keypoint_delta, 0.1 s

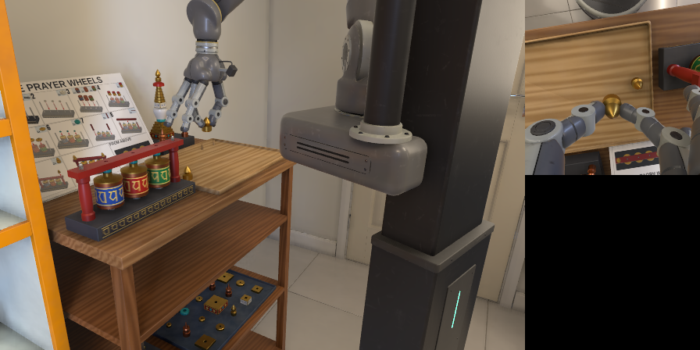R -152 231 1086, -4 100 -3, -66 -5 -75, 16, tips 0 -21 175, 30 98 175, 0 18 178, -30 104 172. Base. Camera 396, 1 34 94, 100 -2 0

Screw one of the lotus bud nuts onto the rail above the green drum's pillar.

R483480471488499488517500504t500509497i500500500m500487495r500497502
